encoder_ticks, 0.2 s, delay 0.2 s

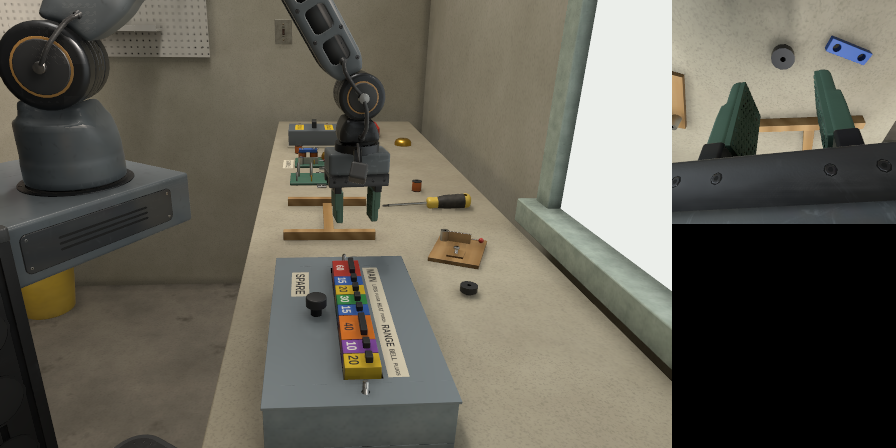R joints 51 37 112 -1 31 88, 324 -327 109, -1 0 -100, -66 75 0, 46. Torso joints 577. Base. Camera -383 -715 404, 80 48 -37, 52 -86 1
2628,2472,3323,2042,2400,3053,46,577,0,0,2048

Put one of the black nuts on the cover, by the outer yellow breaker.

2624,2562,3299,2053,2331,3083,46,577,0,0,2048
